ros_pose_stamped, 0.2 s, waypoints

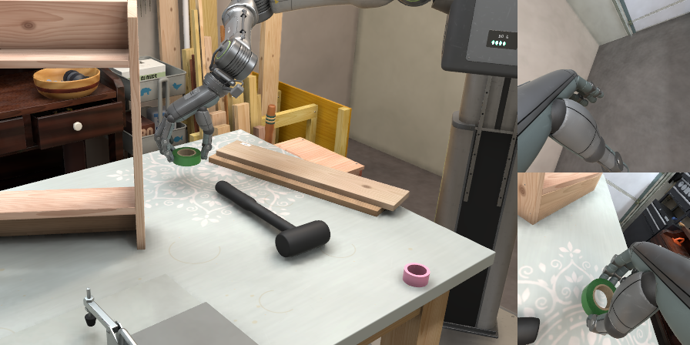R 414 -724 73, 0 0 -100, 44 -90 1, 58, tips 18 16 148, 25 92 149, 5 92 149, -15 86 145, -33 88 130. L 688 494 223, 0 0 -100, -100 0 0, 114, tips 18 13 147, 25 -124 148, 5 -124 149, -15 -125 145, -33 -123 122. Camera 1721 -225 675, -88 -22 -42, -26 96 4
right_pose: {position: {x: 0.4139, y: -0.7236, z: 0.0735}, orientation: {x: 0.974, y: 0.228, z: 0.002, w: 0.002}}
right_gripper: {position: 0.0583}
right_thumb: {thumb_x: 0.0179, thumb_y: 0.0160, thumb_z: 0.1481}
right_index: {index_x: 0.0249, index_y: 0.0920, index_z: 0.1491}
right_middle: {middle_x: 0.0045, middle_y: 0.0923, middle_z: 0.1490}
right_ring: {ring_x: -0.0147, ring_y: 0.0858, ring_z: 0.1447}
right_little: {little_x: -0.0329, little_y: 0.0882, little_z: 0.1298}
left_pose: {position: {x: 0.6884, y: 0.4942, z: 0.2229}, orientation: {x: 0.707, y: -0.707, z: -0.001, w: 0.001}}
left_gripper: {position: 0.1142}
left_thumb: {thumb_x: 0.0179, thumb_y: 0.0126, thumb_z: 0.1470}
left_index: {index_x: 0.0251, index_y: -0.1241, index_z: 0.1484}
left_middle: {middle_x: 0.0048, middle_y: -0.1245, middle_z: 0.1491}
left_ring: {ring_x: -0.0149, ring_y: -0.1253, ring_z: 0.1446}
left_little: {little_x: -0.0334, little_y: -0.1229, little_z: 0.1224}

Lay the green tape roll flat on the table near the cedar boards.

right_pose: {position: {x: 0.3563, y: -0.7587, z: 0.0641}, orientation: {x: 0.975, y: 0.221, z: 0.001, w: 0.002}}
right_gripper: {position: 0.0432}
right_thumb: {thumb_x: 0.0190, thumb_y: 0.0314, thumb_z: 0.1459}
right_index: {index_x: 0.0251, index_y: 0.0829, index_z: 0.1479}
right_middle: {middle_x: 0.0048, middle_y: 0.0869, middle_z: 0.1479}
right_little: {little_x: -0.0328, little_y: 0.0881, little_z: 0.1298}
left_pose: {position: {x: 0.6885, y: 0.4943, z: 0.2227}, orientation: {x: 0.707, y: -0.707, z: -0.001, w: 0.000}}
